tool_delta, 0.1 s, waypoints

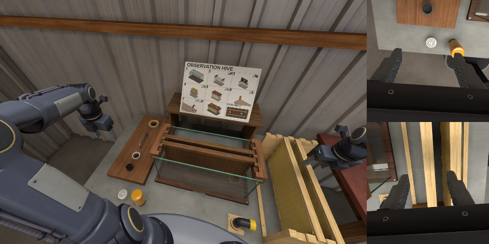R 540 526 285, 5 98 20, 97 0 -23, 54. L -347 488 400, -1 100 0, 97 1 -23, 74. Base. Camera 891, 0 70 71, 100 0 0

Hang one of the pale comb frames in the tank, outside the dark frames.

R495500522 L500499500500500500500 B500500500
